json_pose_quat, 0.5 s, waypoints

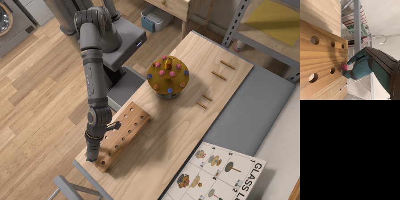R 436 -460 101, -39 -27 -88, 58 -81 -1, 11, tips 13 23 104, 13 57 105, 6 37 62. Base. Camera 705 -328 804, -30 24 -92, 77 63 -8
{"arm": {"position": [0.436, -0.460, 0.101], "rotation": [0.068, 0.923, 0.298, -0.235], "gripper": 0.011, "thumb": [0.013, 0.023, 0.104], "index": [0.013, 0.057, 0.105], "middle": [0.006, 0.037, 0.062]}, "base": [0.000, 0.000, 0.000]}

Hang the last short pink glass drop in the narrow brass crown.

{"arm": {"position": [0.436, -0.460, 0.098], "rotation": [0.068, 0.923, 0.298, -0.234], "gripper": 0.000, "thumb": [0.014, 0.029, 0.104], "index": [0.014, 0.051, 0.104], "middle": [0.006, 0.037, 0.059]}}
